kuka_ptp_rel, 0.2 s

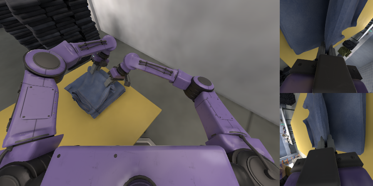R joints 78 8 100 78 -53 -67 40, 466 194 890, -19 73 -66, 54 -48 -69, 12. L joints 109 15 44 56 -19 -141 -56, 569 306 890, -37 61 -70, -54 48 70, 14. Torso joints 641. Base. Head 0 58. Camera 119 0 1342, 53 0 -85, 0 -100 0

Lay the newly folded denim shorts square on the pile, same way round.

R: PTP_REL {A1 -0.68, A2 0.41, A3 -0.08, A4 -0.90, A5 0.46, A6 -0.22, A7 -1.64}
R: GRIP(6.1)
L: PTP_REL {A1 -2.00, A2 -1.86, A3 0.18, A4 -3.55, A5 -0.10, A6 -0.08, A7 -0.87}
L: GRIP(8.5)
